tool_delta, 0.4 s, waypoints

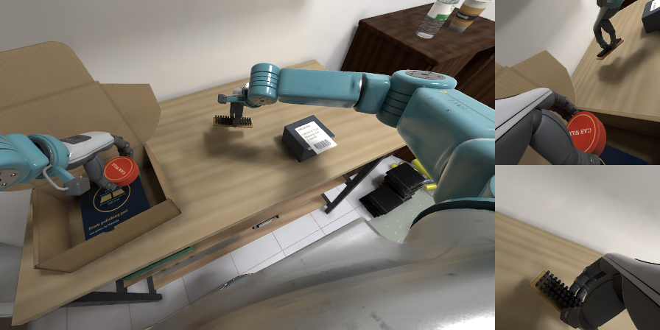R -41 441 477, -26 97 -3, -12 0 99, 26, tips 15 24 125, 21 64 125, 5 65 125. L -288 373 236, -3 100 3, -9 2 -100, 62, tips 15 -9 125, 21 -86 125, 4 -86 125. Base. Camera 533, 0 83 56, 100 0 0

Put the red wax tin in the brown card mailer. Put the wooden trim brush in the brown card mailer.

R500500500500500500485t501510498i500493498m500498499 L501500499500500500485t501486499i500510500m500504499 B483599501
